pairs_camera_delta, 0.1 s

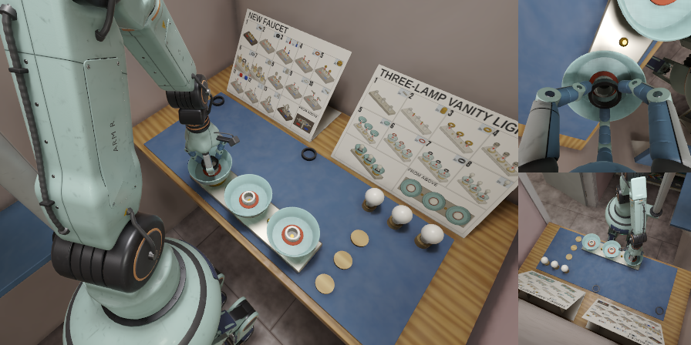R -144 -32 791, 4 57 82, -72 58 -37, 44, tips 0 -29 146, 26 15 146, -26 15 146. Base. Camera 743, -4 -57 -82

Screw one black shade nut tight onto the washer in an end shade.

position x=+1 y=+2 z=+4 grip=-15 thumb thumb_x=+0 thumb_y=+8 thumb_z=-3 index index_x=-10 index_y=-5 index_z=-3 middle middle_x=+10 middle_y=-6 middle_z=-4 | base forward=+0 left=+0 turn_left=+0.0
